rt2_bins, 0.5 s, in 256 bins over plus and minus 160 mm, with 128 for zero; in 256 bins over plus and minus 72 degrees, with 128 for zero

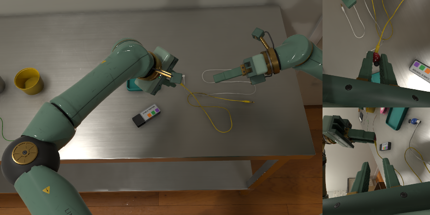R 590 24 124, -6 95 -30, 47 -24 -85, 26. L 608 145 109, 20 -48 -86, -59 64 -49, 14. Camera 178 182 811, 44 1 -90, -9 -99 -5

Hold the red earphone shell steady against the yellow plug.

0 130 68 148 128 128 128 195 80 126 96 146 168 180 255
